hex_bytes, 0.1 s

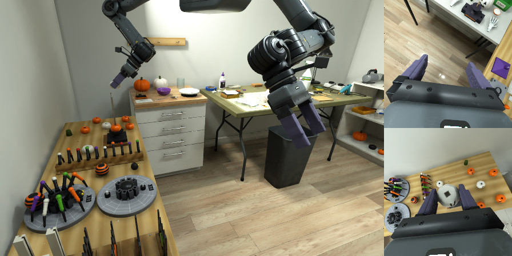R -367 243 1027, -69 70 -18, -24 2 97, 52. L 272 210 436, 45 76 -46, -71 0 -70, 94. Base. Camera 1297, 1 42 91, 100 -2 0

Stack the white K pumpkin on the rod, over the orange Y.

7A07F67D17588058A9802800800800800800800000800800800
